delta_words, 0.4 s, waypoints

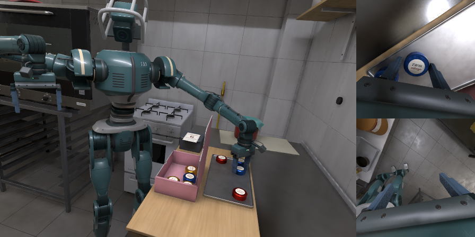R -465 232 698, 0 100 0, -85 0 -52, 110. L 341 493 851, 2 100 -4, -86 -1 -50, 65. Base. Camera 529, 3 31 95, 100 -10 0

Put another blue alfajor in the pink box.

L right 0 tipaway 0 close 6 B500500500
